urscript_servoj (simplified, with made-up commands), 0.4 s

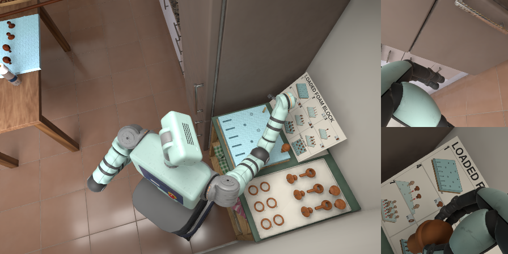R joints 60 19 5 81 46 -126 65, 632 -272 1078, 0 -2 -100, 95 -31 1, 30, tips 13 18 104, 21 59 105, 6 61 105. L joints -57 17 0 109 6 0 -6, 83 384 692, 17 29 -94, -98 8 -16, 81, tips 13 10 103, 18 -89 104, 3 -90 105. Torso joints 286. Base. Camera -155 -249 2216, 33 26 -91, 57 -82 -3
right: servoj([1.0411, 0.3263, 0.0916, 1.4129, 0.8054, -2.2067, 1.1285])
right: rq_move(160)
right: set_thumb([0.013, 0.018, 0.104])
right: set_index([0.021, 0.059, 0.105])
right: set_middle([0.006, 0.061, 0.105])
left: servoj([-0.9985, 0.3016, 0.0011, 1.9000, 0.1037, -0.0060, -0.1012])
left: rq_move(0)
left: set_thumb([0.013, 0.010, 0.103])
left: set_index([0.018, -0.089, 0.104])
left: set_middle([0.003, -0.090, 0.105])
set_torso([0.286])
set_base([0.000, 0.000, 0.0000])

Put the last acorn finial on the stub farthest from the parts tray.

right: servoj([1.0810, 0.2337, -0.0544, 1.2632, 0.6862, -2.0098, 1.1457])
right: rq_move(207)
right: set_thumb([0.014, 0.036, 0.100])
right: set_index([0.019, 0.050, 0.103])
right: set_middle([0.005, 0.052, 0.102])
set_base([0.000, 0.000, -0.0001])
